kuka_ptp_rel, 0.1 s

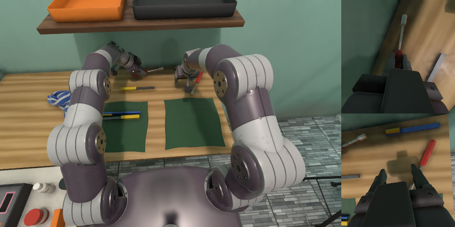R joints -8 5 46 73 -6 25 11, 572 -130 820, 50 2 -86, 4 -100 0, 70. L joints -1 40 31 39 34 49 -98, 674 82 795, 37 -43 -82, -93 -22 -31, 21. Torso joints 485. Base. Head -6 56. Camera 14 -7 1349, 55 -6 -83, -10 -100 0

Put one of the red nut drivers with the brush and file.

L: PTP_REL {A1 0.21, A2 -4.13, A3 2.75, A4 2.99, A5 0.90, A6 -1.23, A7 -1.46}
L: GRIP(10.9)
